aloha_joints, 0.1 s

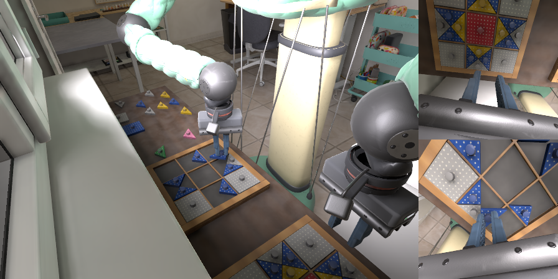R joints 51 2 -99 102 50 -89 38, 406 272 57, 0 0 -100, 91 -41 0, 12. L joints -15 108 -42 123 68 -33 41, 362 629 131, 0 0 -100, 0 -100 0, 28. Torso joints 854. Base. Camera 636 751 502, -30 -74 -60, -90 42 -7
[-0.269, 1.880, -0.732, 2.149, 1.189, -0.570, 0.710, 0.26, 0.897, 0.037, -1.735, 1.783, 0.869, -1.548, 0.659, 0.11, 0.854, 0.000, 0.000, 0.000]

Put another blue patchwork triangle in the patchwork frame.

[-0.269, 1.880, -0.732, 2.149, 1.189, -0.569, 0.710, 0.26, 0.890, 0.036, -1.740, 1.771, 0.861, -1.539, 0.656, 0.00, 0.854, 0.000, 0.000, 0.000]
